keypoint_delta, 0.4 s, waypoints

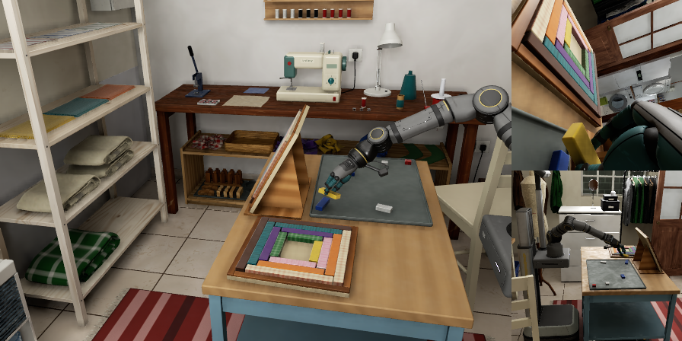R 213 632 1262, -41 89 19, -75 -21 -62, 10, tips 13 24 104, 14 54 105, 5 38 53. Base. Camera 702, -1 40 92, 100 3 0

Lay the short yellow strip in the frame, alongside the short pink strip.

R437502372472496448497497452t501513496i501488496m500500500 B500500500
